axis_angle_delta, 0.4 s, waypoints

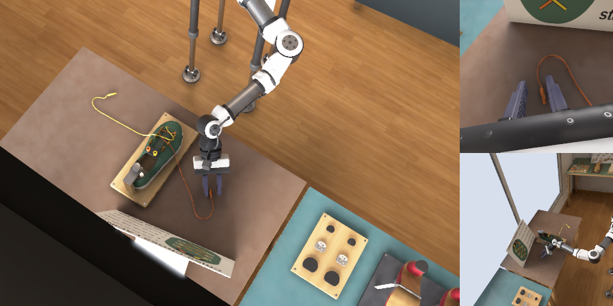R 866 334 47, 60 42 -68, 56 -83 -1, 30. Base. Camera 1322 504 1699, -34 -10 -93, -48 87 8

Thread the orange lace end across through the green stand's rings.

position: 0.2 0.1 -1.2; rotation: 0.30 -0.54 0.79 0.6
base: 0.0 0.0 0.0
